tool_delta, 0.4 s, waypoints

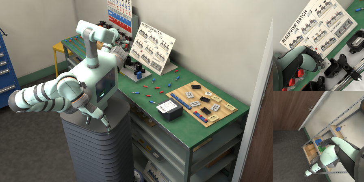R -180 779 810, 0 100 0, 88 0 -48, 81, tips 13 -10 103, 18 89 104, 3 90 105. L -129 1137 2025, 0 100 0, -81 0 -59, 2, tips 13 -32 105, 20 -47 105, 5 -46 105. Base. Camera 1284, -3 60 80, 100 4 0

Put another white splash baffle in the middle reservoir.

R500501500501500500500 L502501522500501501498t500498499i501500499m500501499 B500500500
